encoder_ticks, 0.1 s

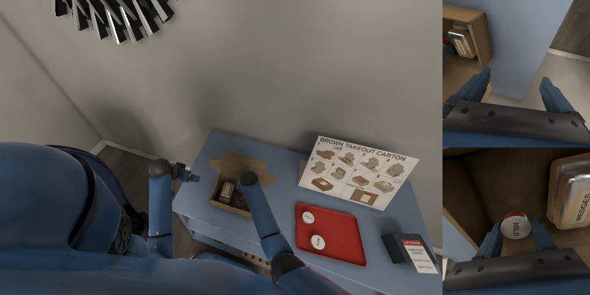R joints -34 15 76 -8 -79 33, 502 36 852, 24 1 -97, -3 100 0, 53. L joints 27 -11 122 18 -92 -24, 423 313 962, 42 -13 -90, 3 99 -13, 94. Torso joints 782. Base. Head 20 52. Camera 101 26 1701, 58 21 -79, 34 -94 0
1658,2213,2910,1961,1154,2426,53,2354,1926,3435,2251,1007,1780,94,782,0,0,2048,2277,2640

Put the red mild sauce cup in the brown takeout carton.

1658,2217,2872,1960,1189,2431,70,2355,1926,3435,2251,1007,1780,94,782,0,0,2048,2278,2640
